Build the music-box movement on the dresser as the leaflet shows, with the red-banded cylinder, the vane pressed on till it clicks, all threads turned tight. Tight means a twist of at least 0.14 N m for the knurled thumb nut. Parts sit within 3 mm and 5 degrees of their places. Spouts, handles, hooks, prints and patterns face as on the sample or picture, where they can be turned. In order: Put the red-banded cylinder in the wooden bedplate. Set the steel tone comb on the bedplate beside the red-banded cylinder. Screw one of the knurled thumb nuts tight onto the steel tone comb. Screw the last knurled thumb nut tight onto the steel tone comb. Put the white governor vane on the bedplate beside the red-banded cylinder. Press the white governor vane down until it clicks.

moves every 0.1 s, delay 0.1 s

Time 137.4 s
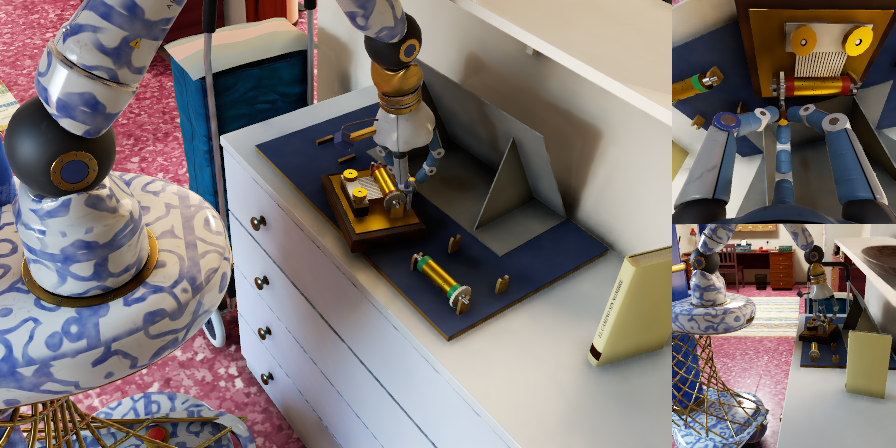C541 R532678475518598510522486596014t500484645i512506645m486508647e476555441

Rt500498501i503502501m498501500
Ri503502501m499501500
Rt500498501i503502501
hold
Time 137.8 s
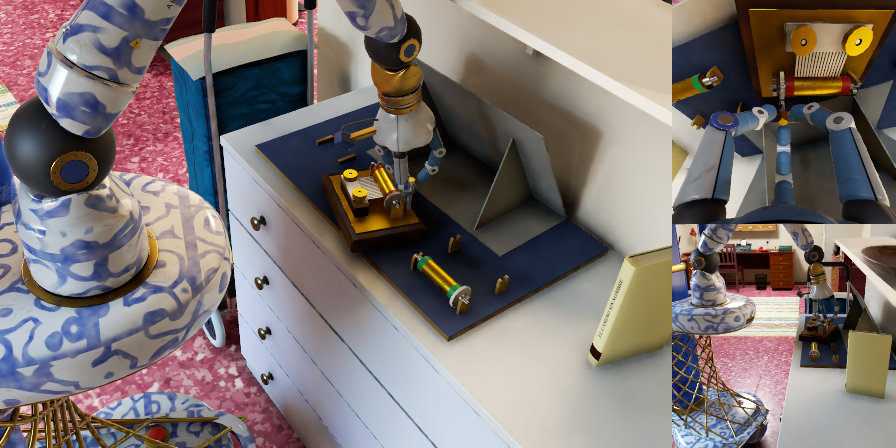C541 R532678475518598510522486596022t500481646i516509646m483509647e476555441

hold
Rt500504501i497499501m505498500
hold
Rt500505500i496498500m505497500
Rt500505500i495497500m504498500
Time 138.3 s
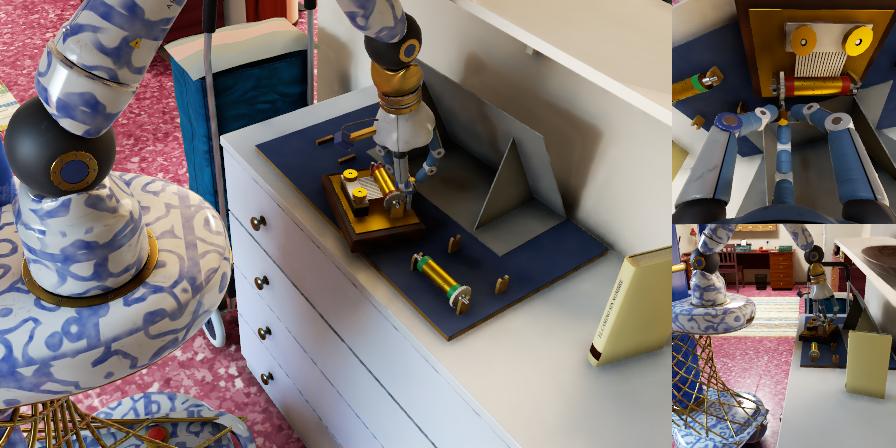C541 R532678475518598510522486596015t500485647i514508647m487508647e476555441

Rt500504498i496497498m504497498
Rt500506497i492496496m508495495
Rt500508495i491496494m511493493
Ri493497496
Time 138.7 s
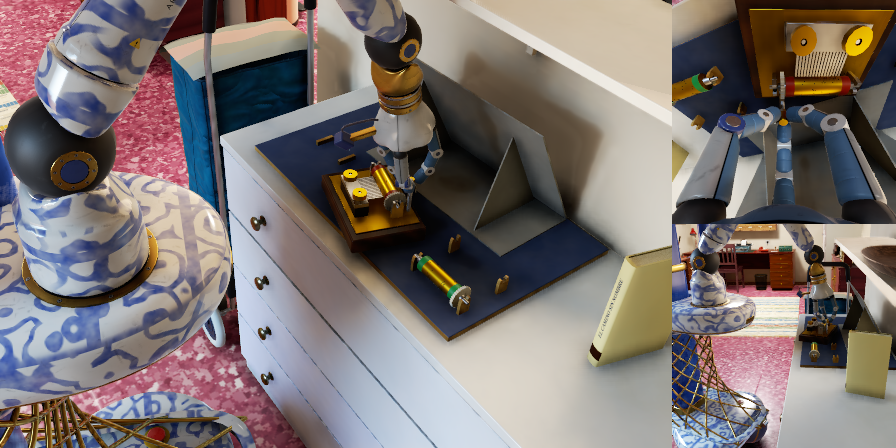C541 R532678475518598510522486596008t500488646i510505645m489507646e476555441

hold
Ri494498497m510493494
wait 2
R500500500500497500500
R500499500500494500500
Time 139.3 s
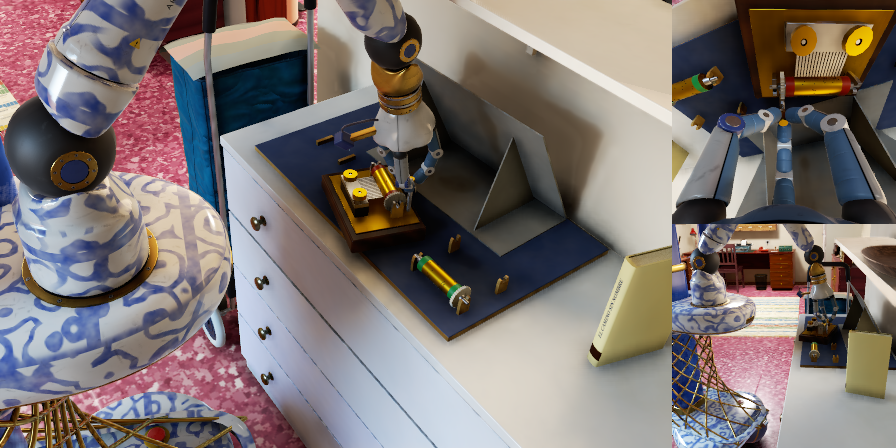C541 R532678475518598510522486596008t500488646i510505645m489507646e476555441

R500499500500493500500
R500500500500494500500i494499498m510492494
R500500500500496500500
Rt500505497i495500498m507494495
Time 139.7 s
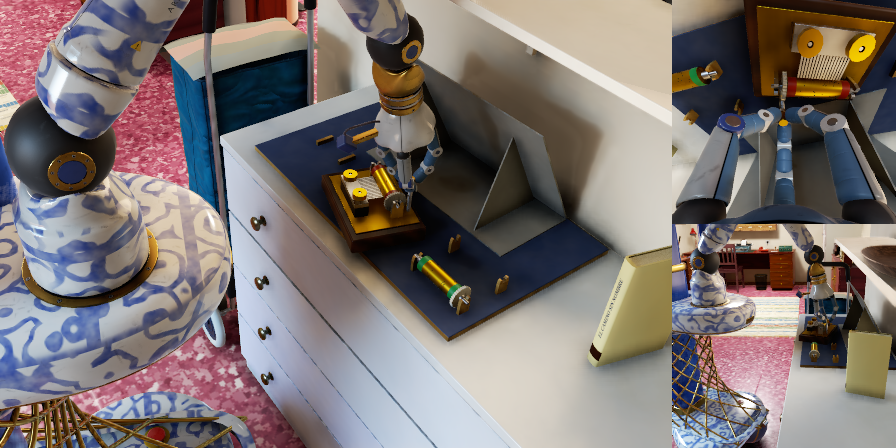C541 R532678475517598512513486598008t500488646i510505645m489507646e477555438

Rt500502499i498500499m503498498
Rt500499500i501500500m500501500
Rt500499500m499501500
Rt500498500i502501500m499501500
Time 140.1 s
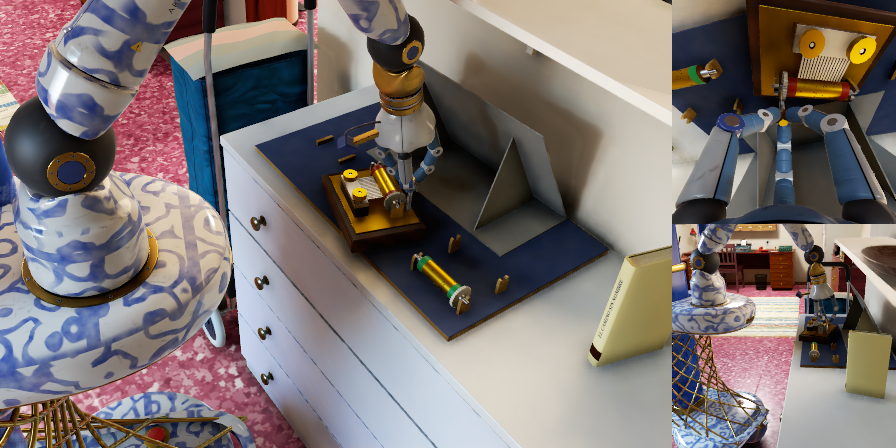C541 R532678475517598512512486598010t500487646i511505645m488508646e477555438

Rt500498500i502502500m498501500
Rt500496500i503503500m497502500
Rm497502500
Rt500497500i503502501m497501500
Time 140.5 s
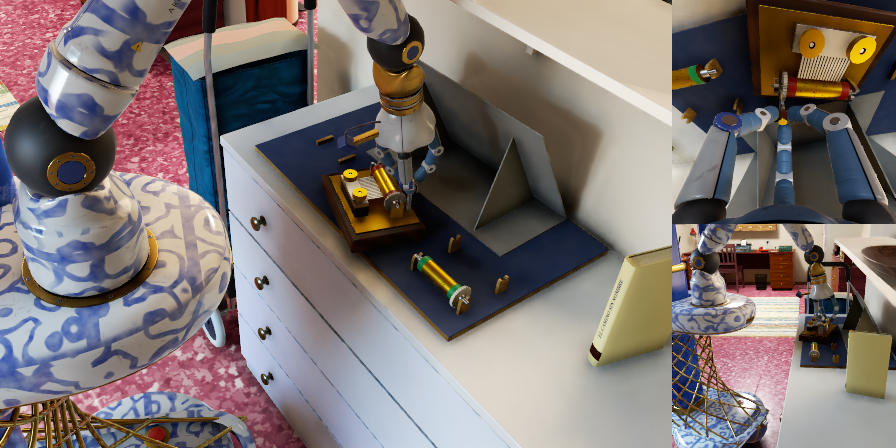C541 R532678475517598512512486598016t500483646i513507645m486509646e477555438

Ri503502501
Rt500498501
Ri502502501m499500500
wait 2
R500498500
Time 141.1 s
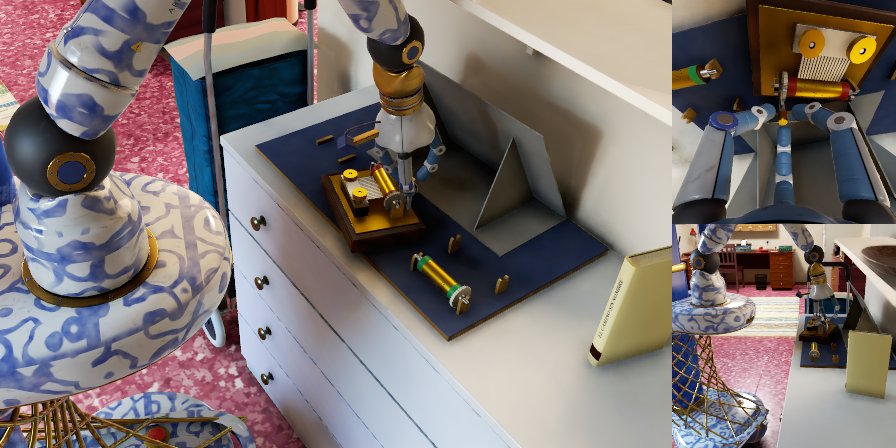C541 R532678475517598512512486598023t500480647i517510646m483510646e477555438

R500496499
R500495499
R500494500
R500494500
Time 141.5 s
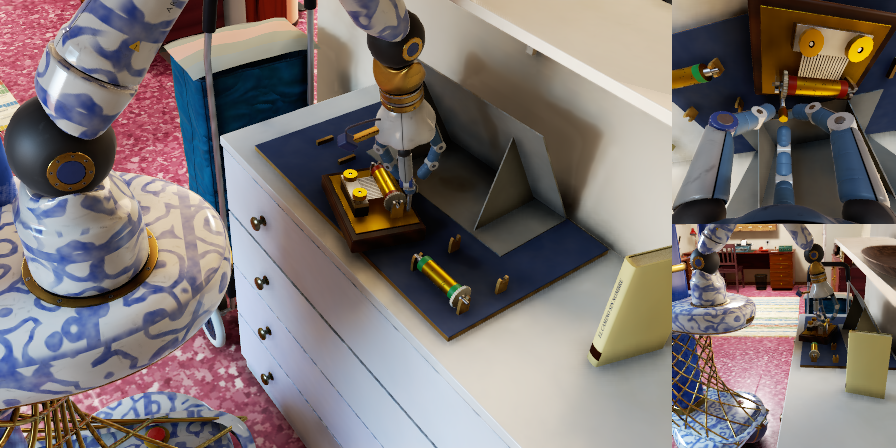C541 R532676475517598512512486598024t500480647i517510647m483510646e476555438

R500494500
R500495500
R500496500
hold
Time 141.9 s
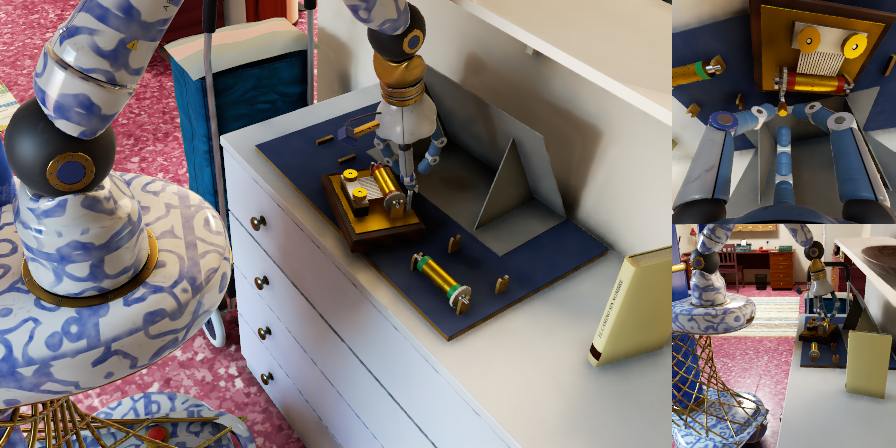C541 R532674475517598512512486598024t500480647i517510647m483510646e475554437

hold
Rt500503500i498499500m502499500
Rt500505500i496497500m504498500
Rt500505500
Rt500505500i496497500m504498500
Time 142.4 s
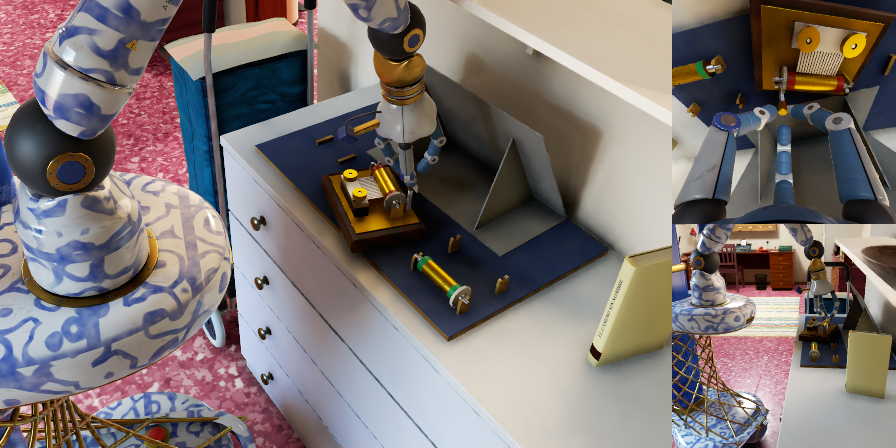C541 R532674475517598512512486598016t500484647i514508647m486508646e475553437

Rt500505500i496498500m504498500
Rt500505500i495498500m504498500
Rt500505500i495498500m504497500
Rt500505500i495497500m504497500
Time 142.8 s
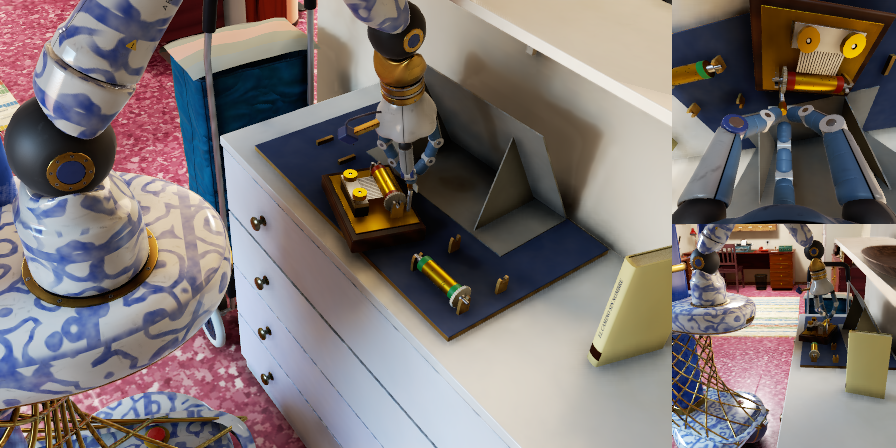C541 R532674475517598512512486598007t500490647i510506647m489506647e475553437

Rt500505500i495497500m504497500
Rt500504500i496497500m505497500
Rt500503499i497498499m503499499
Rt500506497i493496496m506497497
R500500500
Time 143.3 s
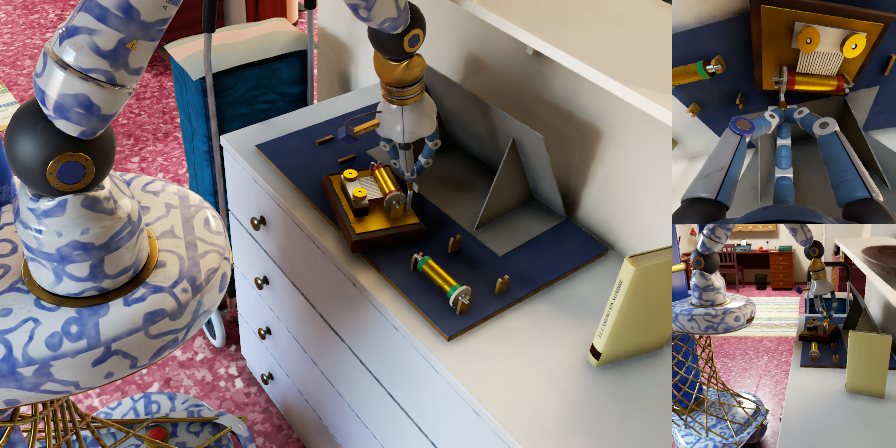C541 R532674475517598512512486598000t500493648i506504648m493504647e475553437

R500502500t500506497i493495496m506496497
R500504500
R500506500
R500506500t500507497i491494495m508495495
R500509500t500513493i484490489m516491489
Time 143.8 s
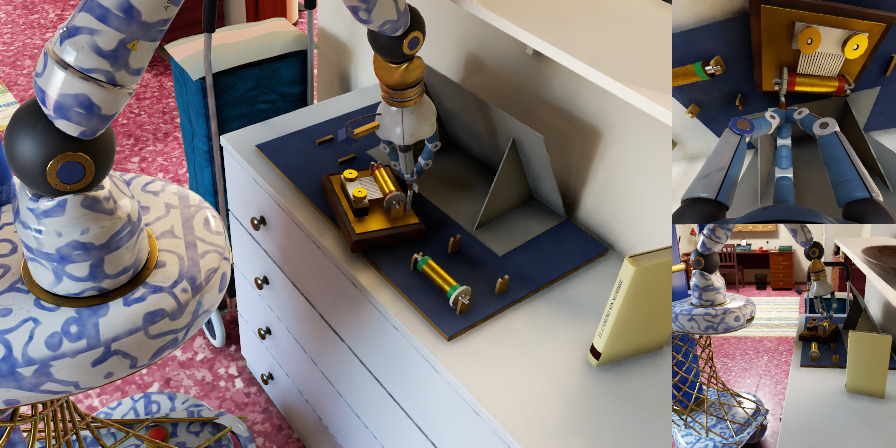C541 R532675475517598512512486598000t500494647i506505648m493504648e475554437

R500511500t500518489i478486483m522487484
R501513500
R501515501t500515491i481486486m519488486
R501517501t500510495i486489491m514491491
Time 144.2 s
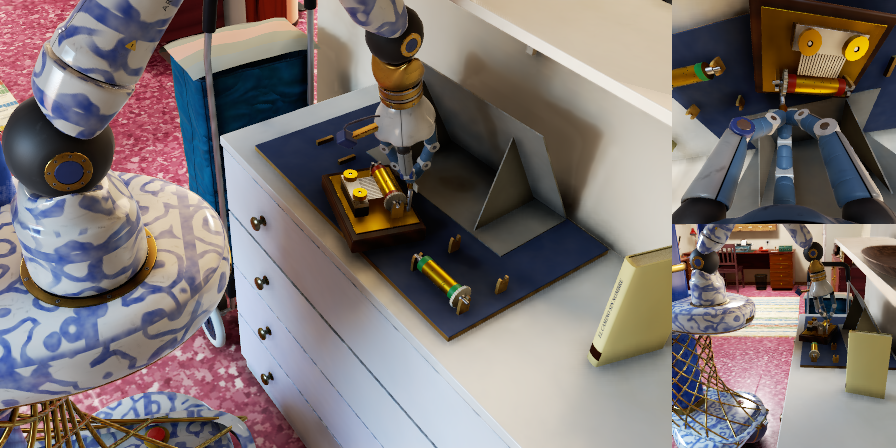C541 R532675475518598513512485598000t500496646i505506647m494505647e476554437

R502501501500500500500t500506497i491492495m509494495
hold
Rt500507497i491493495m509494495
Rt500507497
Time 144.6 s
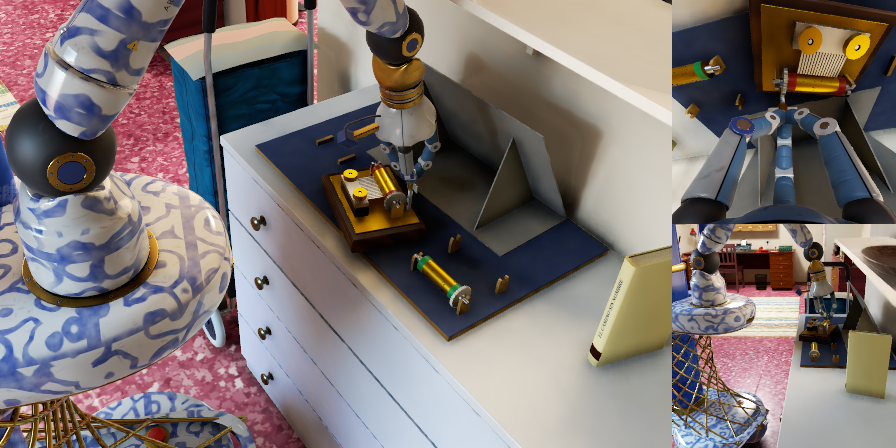C541 R533675475518598513512485598000t500495647i506505647m493504647e475554437

hold
hold
R500497501500500501500m509494495
R500489500i492493495m508495495
R499477498t500500498i498497497m502498497
